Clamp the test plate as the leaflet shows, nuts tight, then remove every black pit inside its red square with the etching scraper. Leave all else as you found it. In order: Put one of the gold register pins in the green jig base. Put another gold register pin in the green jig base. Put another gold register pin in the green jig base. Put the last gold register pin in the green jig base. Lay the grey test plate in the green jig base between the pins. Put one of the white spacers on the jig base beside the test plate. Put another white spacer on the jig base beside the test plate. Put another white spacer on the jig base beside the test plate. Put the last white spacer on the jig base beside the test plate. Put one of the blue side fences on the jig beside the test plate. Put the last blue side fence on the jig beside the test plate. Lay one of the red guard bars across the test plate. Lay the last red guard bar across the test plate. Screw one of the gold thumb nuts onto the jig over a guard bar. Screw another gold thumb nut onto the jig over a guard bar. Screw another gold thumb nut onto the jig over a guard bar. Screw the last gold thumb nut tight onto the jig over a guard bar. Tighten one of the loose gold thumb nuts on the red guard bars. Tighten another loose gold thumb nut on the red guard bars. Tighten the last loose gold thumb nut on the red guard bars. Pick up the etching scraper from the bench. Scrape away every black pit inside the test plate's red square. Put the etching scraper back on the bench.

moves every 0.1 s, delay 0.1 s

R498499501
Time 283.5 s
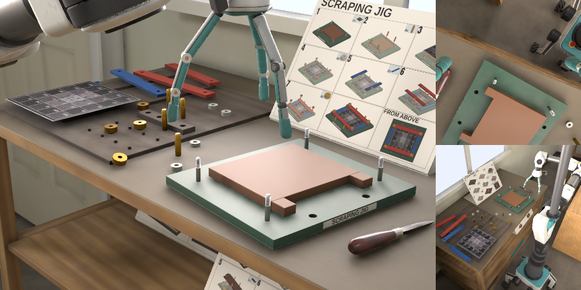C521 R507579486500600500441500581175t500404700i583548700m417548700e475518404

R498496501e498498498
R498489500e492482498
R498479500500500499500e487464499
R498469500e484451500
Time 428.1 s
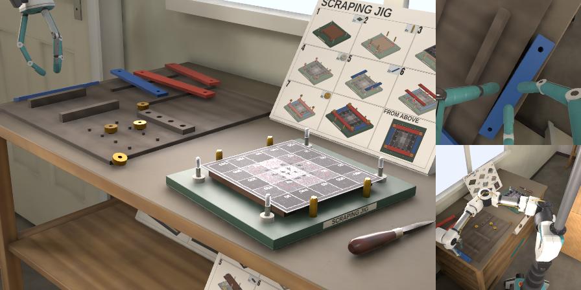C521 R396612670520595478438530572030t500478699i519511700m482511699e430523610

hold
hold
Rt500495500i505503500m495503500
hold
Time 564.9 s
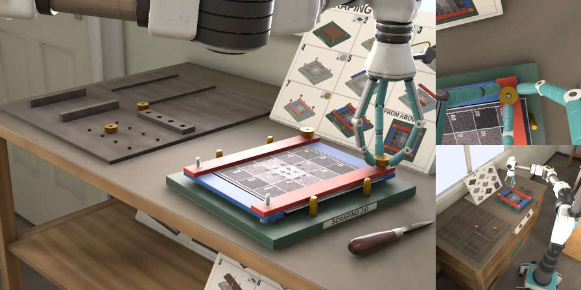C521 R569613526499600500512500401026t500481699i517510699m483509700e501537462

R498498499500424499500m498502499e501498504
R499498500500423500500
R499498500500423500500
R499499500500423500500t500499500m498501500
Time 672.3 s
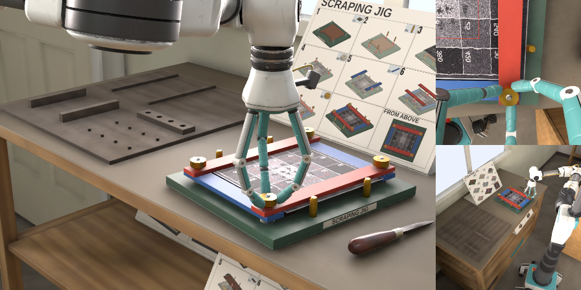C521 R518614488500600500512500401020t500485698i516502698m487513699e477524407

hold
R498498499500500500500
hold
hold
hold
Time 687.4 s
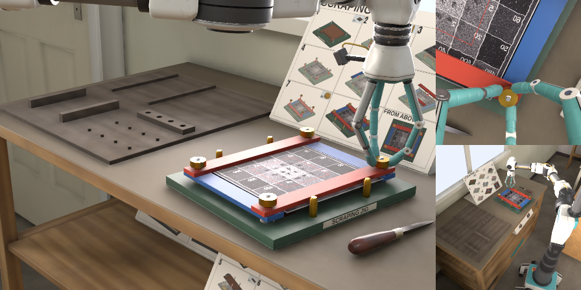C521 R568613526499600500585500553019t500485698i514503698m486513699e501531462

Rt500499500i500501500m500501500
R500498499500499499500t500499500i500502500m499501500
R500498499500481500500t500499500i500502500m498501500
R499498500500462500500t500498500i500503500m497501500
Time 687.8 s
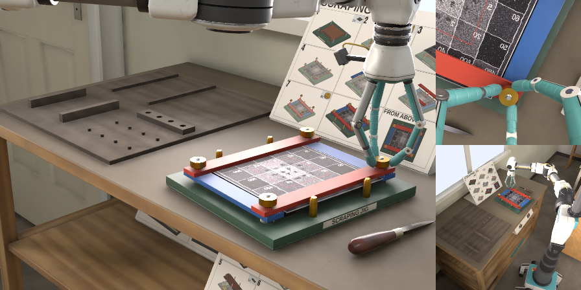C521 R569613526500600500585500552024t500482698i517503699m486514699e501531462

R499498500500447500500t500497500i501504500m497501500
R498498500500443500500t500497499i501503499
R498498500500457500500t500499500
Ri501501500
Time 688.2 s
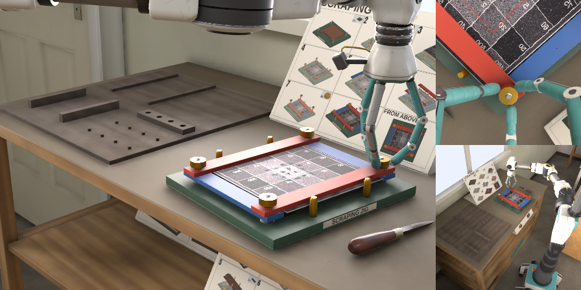C521 R569613526500600500546500589030t500479698i519507698m483515699e501531462

Rt500499501i502503501m498498500
Rt500498501i502504501m497498501
Rt500497501m497498501
Ri501502500
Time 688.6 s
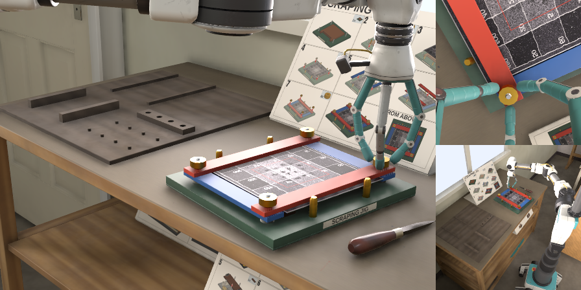C521 R569613526500600500533500594034t500477699i521510699m480513700e501531462

Rt500505500i495499501m504496500
Rt500510500i491496501m509494500
Rt500505499i494497499m507496498
Rt500512496i486492494m516491494
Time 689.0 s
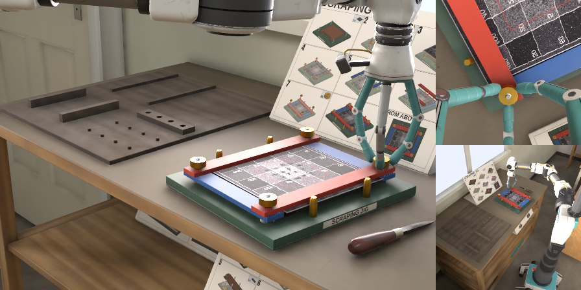C521 R569613526500600500533500594024t500482700i516509700m484509700e501531462

Rt500519492i477486488m525486488
Rt500521492i475485488m526485488
hold
Rt500512496i484490493m517491493
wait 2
R498497500500504499500t500513496
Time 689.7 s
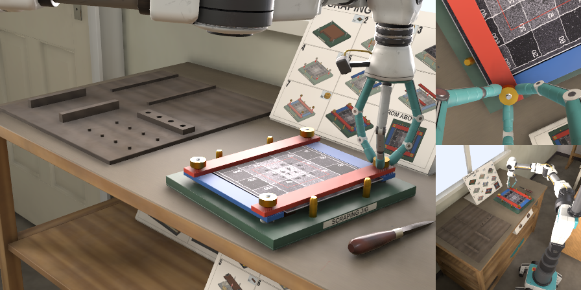C521 R569614526500600500534500594021t500483698i515509699m485508699e501531462

R498498500500511499500
R498498500500517500500e500498505
R498498500500521500500
R498498500500523500500t500515495i479490492m519488493
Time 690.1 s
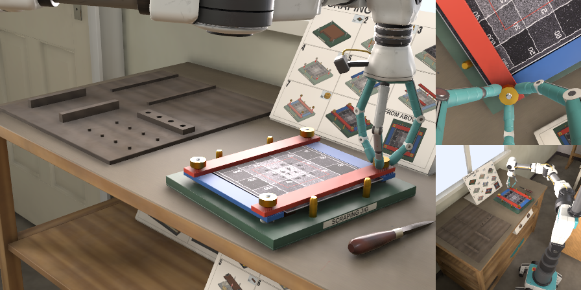C521 R569614526500600500547500588021t500483698i516507699m487510698e501531462

R498498501500524500500t500517494i475489490m520486491
R497498501500524500500t500520493i471489489m521483490
R497498501500524500500i470491488m519482490
R498498501500520500500i471492489m519480490
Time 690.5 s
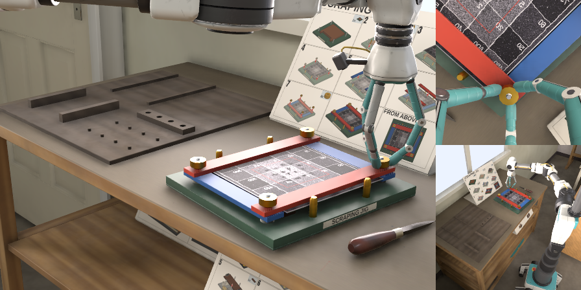C521 R569614526500600500568500573020t500483698i515504698m488512698e501531462

Rt500516494i477497492m516481491
Rt500518494i474497491m518478490
Rt500520493i472498490m519476489
Ri472499490m518475489
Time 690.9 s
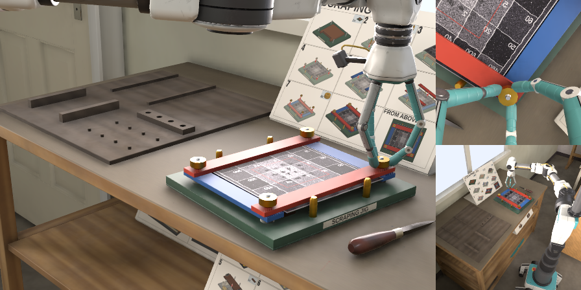C521 R569614526500600500576500566020t500484698i515503698m488512698e501531463

Ri471499490m518474489
R499498499500502499500
R499498499500507499500i471501490m517473489
R499498499500512500500
R499498499500516500500i470502490m516471488
R499498499500519500500i469503490m516470488
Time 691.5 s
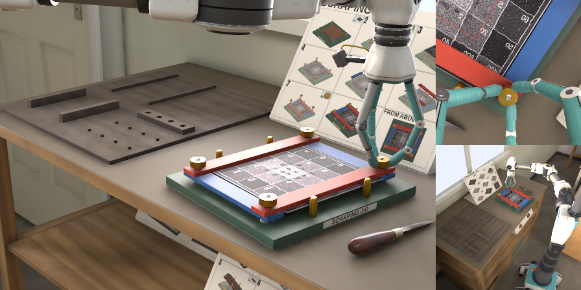C521 R569614526500600500581500558020t500484698i515503698m488512698e501531462

R499498499500520500500t501519493i469505490m516469488
R499498499500519500500
R500498499500514500500t501519493i469507490m516468488
hold
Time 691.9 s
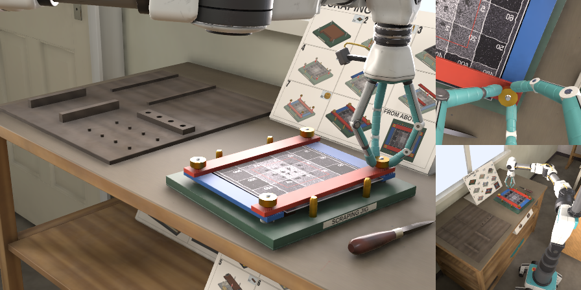C521 R569614526500600500591500542020t500484698i515501698m488513698e501531463

hold
hold
hold
R498498499500500500500
hold
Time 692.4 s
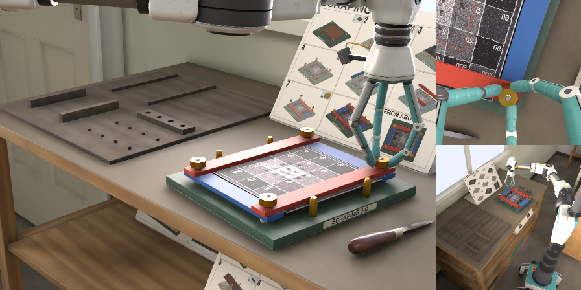C521 R569614526500600500592500540020t500484698i515501698m488513699e501531463

hold
hold
R498498499500500500500
hold
hold
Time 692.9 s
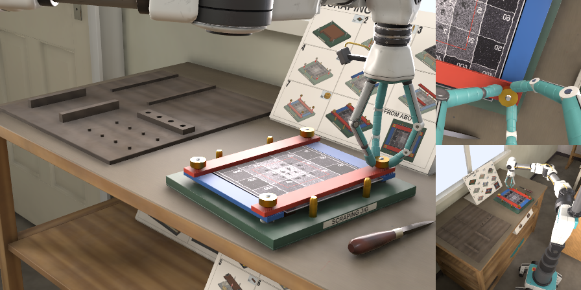C521 R569614526500600500591500542020t500484698i515501698m487513699e501531462

hold
R499498499500503500500t501513496i478504494m513477492
R500498499501505499500t500504499i493502499m503493499
Rt500499500i500501500m499500500
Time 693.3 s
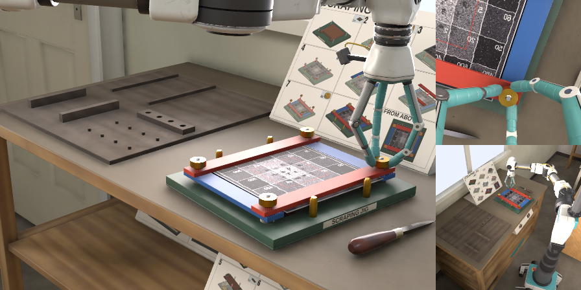C521 R569614526500600500591500541021t500483698i516500698m488514699e501531462

Rt500499500i501502500m498500500
R499498500500502500500t500499500m497500500
R499498500t500499500i500503500m497501500
Rt500494500i505508500m494502500
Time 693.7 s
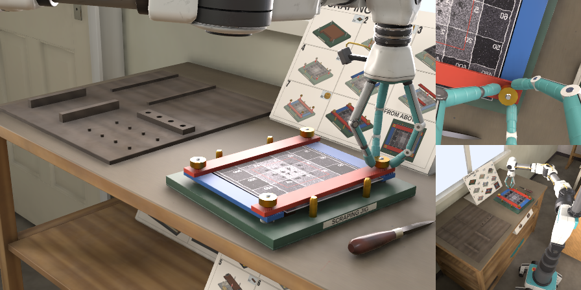C521 R569614526500600500592500538026t500480698i519502698m485514699e501531462

R498496500500499500500t500491500i506511500m493501500
R498486500500495500500t500493501i505510501m494499501
R496476501500488500500t500498501i501505501
R493474506500474500500m498499500
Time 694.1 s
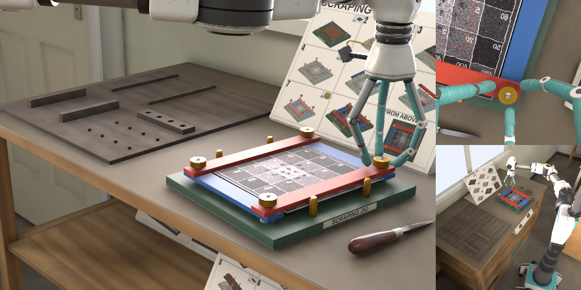C521 R569611526500600500591500542042t500472699i524513699m477514700e501531462

R488480512500459500500
R485488518500449500500
R483494520500444499500
R482497521500443499500e501500509
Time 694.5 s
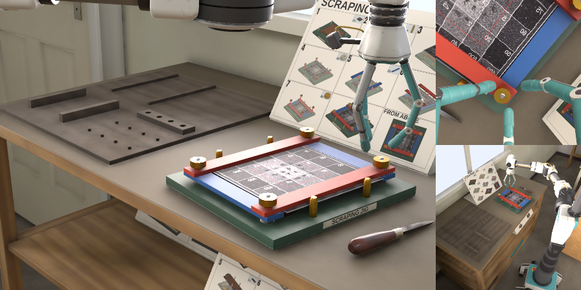C521 R566606531500600501560500580041t500473699i523513699m477514699e501530463

R482498521500442499500e501500510
R482498522500442500500e501499513
R482498522500442500500e501501513
R482499521500443500500e501500512
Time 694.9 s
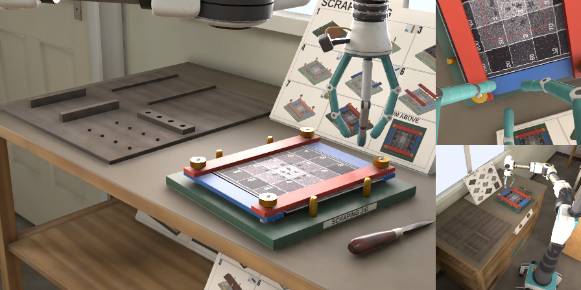C521 R560606538500600501499499600041t500473699i523513699m477514699e502530465

R482498520500443500500
R483498521500443499500
R482498522500442499500
R482498522500442499500
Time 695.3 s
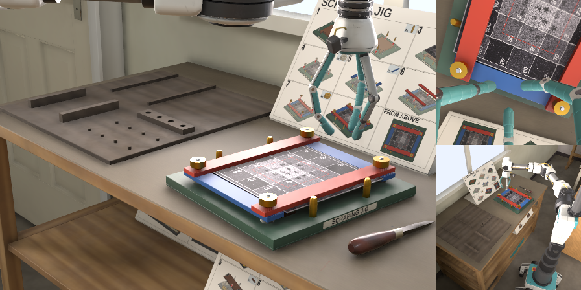C521 R555606545500600500440500580041t500473699i523513699m477514699e502530468

R482498521500442500500
R483498521500442500500e500499514
R483499521500443500500
R483499521500443499500
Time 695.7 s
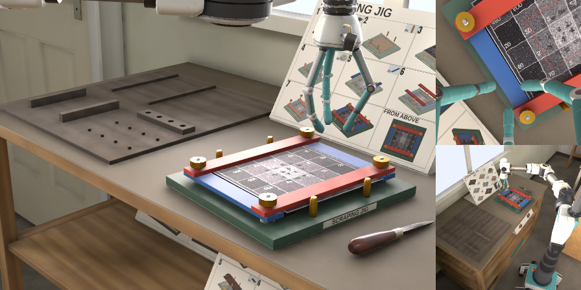C521 R550606552500600500404500527041t500473699i523513699m477514699e502530472

R482498521500443499500
R482499521500442499500
R483500521500442500500
R484505519500442500500e500501517
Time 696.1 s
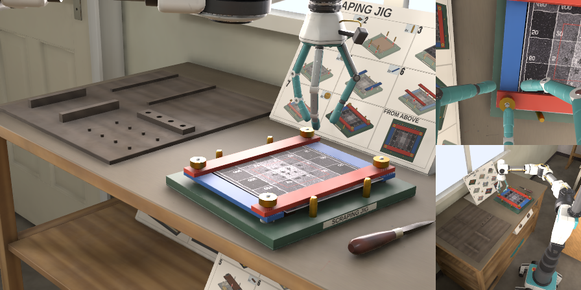C521 R545606559500600500407501464041t500473699i523513699m477514699e502530476

R486510517500445500500
R490516511500460499500
R494520505
R497516501500491500500
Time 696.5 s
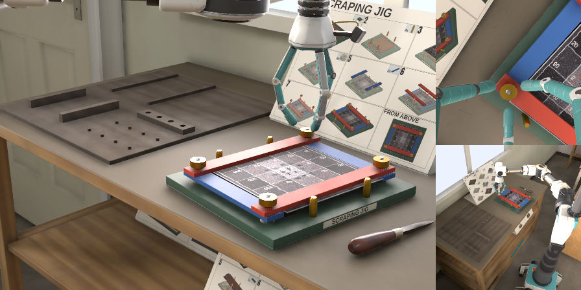C521 R542611563500600500435500424041t500473699i523513699m477514699e502531479

hold
R498502499
hold
R498499499
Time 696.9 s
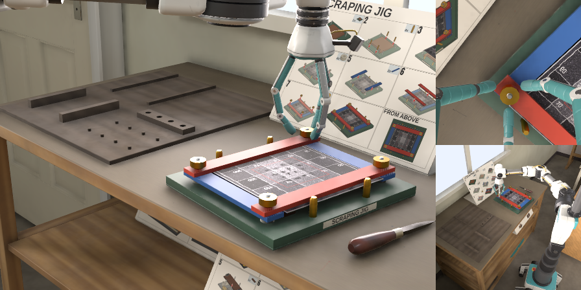C521 R542613563500600500437500423041t500473699i523513699m477514699e502532480

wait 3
R499499499
hold
hold
R499498500t500505500i495498500m504497500
Rt500511500i491495500m509494500
Rt500503499i496498499m504498499
